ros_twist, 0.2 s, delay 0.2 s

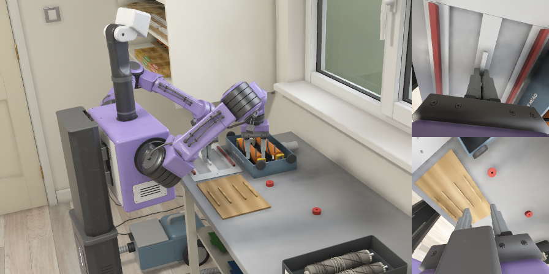R 471 -81 157, 0 -1 -100, 87 -48 0, 42. L 432 250 18, 0 0 -100, 99 -13 0, 7. Base. Camera -384 -1545 964, 38 84 -40, 90 -44 -6

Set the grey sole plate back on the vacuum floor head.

right_twist: {linear: {x: 0.000, y: 0.000, z: 0.000}, angular: {x: 0.00, y: 0.00, z: 0.00}}
right_gripper: {position: 0.042}
left_twist: {linear: {x: 0.023, y: -0.013, z: 0.165}, angular: {x: 0.00, y: 0.00, z: 0.00}}
left_gripper: {position: 0.000}
cmd_vel: {linear: {x: 0.000, y: 0.000}, angular: {z: 0.00}}
